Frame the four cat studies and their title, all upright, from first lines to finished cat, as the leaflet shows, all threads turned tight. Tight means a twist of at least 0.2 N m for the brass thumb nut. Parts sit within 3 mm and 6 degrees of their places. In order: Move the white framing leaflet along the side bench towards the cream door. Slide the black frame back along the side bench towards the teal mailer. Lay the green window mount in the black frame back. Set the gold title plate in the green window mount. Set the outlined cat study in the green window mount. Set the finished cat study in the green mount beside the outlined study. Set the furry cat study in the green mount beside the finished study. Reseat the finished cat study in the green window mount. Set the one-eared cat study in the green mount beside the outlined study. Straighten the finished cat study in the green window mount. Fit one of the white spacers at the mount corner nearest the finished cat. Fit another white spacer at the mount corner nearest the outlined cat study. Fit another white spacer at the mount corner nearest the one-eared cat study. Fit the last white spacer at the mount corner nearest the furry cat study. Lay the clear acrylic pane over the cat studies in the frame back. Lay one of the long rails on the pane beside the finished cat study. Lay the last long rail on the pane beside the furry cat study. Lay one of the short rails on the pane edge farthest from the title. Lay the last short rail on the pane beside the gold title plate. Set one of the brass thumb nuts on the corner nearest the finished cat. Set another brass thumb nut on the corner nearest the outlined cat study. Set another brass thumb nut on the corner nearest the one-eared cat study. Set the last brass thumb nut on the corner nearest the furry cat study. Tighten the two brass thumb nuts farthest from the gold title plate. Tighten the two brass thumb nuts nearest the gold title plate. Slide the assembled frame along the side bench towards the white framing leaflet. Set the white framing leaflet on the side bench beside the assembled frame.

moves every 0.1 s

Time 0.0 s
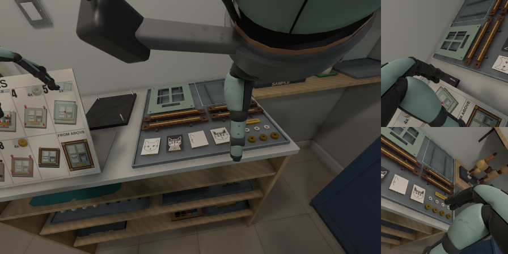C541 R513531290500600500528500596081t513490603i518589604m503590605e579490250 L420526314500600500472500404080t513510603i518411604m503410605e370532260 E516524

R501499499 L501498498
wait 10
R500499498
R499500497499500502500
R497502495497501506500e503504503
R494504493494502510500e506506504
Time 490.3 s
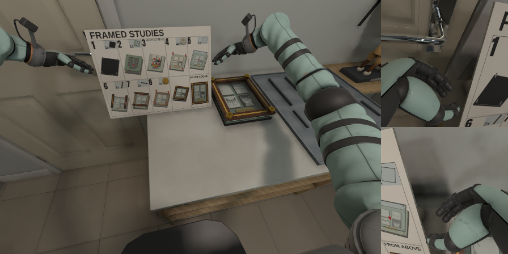C553 R529574392423557473497539592028t512519605i520559606m506560605e584557312 L414574370582558502530460413017t513475603i519445604m505444604e389552275 E488542

R483499495 L517499502
R484498495500500500500 L517499502
R485498495 L516499502
R485499496 L516499502
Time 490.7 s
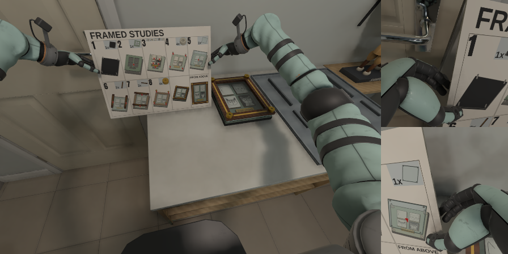C552 R522574391423558473497539592028t512519605i520560606m506560605e582558313 L420574372581558502531460413027t513481604i520441605m505440605e390552276 E488542

R489499496 L512498500
L505498499
hold
hold
Rt500504500i500496500m500497500 Lt500496500i500503500m500503500
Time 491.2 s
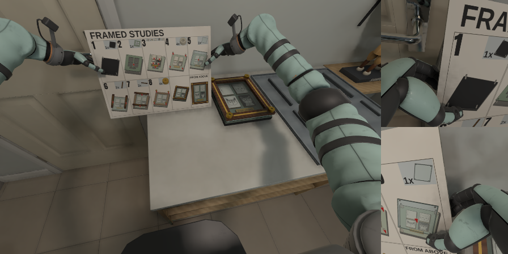C552 R519574390423557473497539592028t512519605i520560606m506560605e581558313 L424574373581558502531460413028t513481604i520441605m505440605e391552277 E488542

Rt500506500i500494500m500495500 Lt500495500i500504500m500505500
Ri500494500m500495500 Lt500495500i500504500
Rt500505500i500494500m500495500 Lt500495500i500504500m500505500
Rt500505500i500494500m500495500 Lt500496500i500504500m500505500
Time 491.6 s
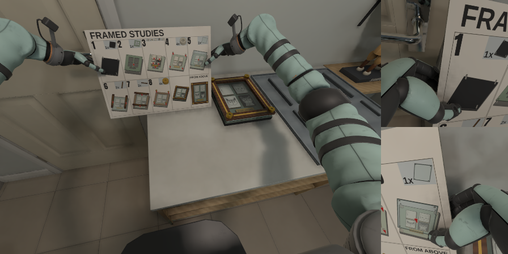C552 R519575390423557473497539592016t513525605i520553606m506554605e581558313 L424574372581558502531460413018t513476604i520445605m505445605e391552277 E488542

Rt500505500i500494500m500495500 Lt500496500i500504500m500505500
Rt500505500i500493500m500495500 Lt500496500i500504500m500505500
Rt500501500i500493500m500495500 Lt500496500i500504500m500505500
Ri500494500m500495500 Lt500496500i500505500m500505500
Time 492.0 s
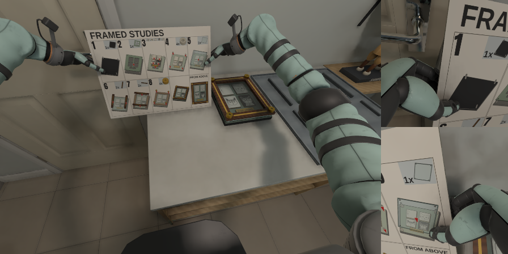C552 R519574390423557473497539592006t513529605i520546606m506548605e581558313 L424574373581558502531460413008t513472605i520450605m505452605e391552277 E488542

Rt500499500m500495500 Lt500501500i500505500m500505500
Rt500502499i500497499m500498499 Li500505500m500505500
Rt501509497i499495498m500498498 Li500505500
Rt501516495i498492497m499495497 Lt500497499i500501499m500501499
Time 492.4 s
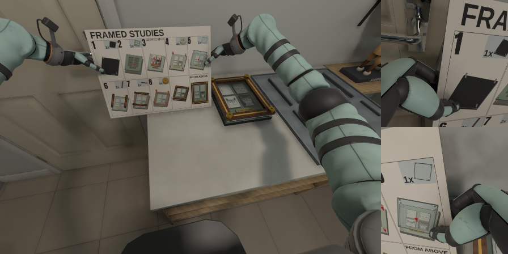C552 R519575390423557473497539592001t513529604i520542605m506544604e581558313 L424574373581558502531460413003t513472605i520455606m505457605e391552277 E488542

Rt502521492i496490496m499493496 L501498498t501488497i499504498m499504498
Ri496489495 Lt501481494i498506497m499507496
Ri496488494m499493496 Lt502480492i498508497m499509495
R500498499i497487494 L500498499m499510494
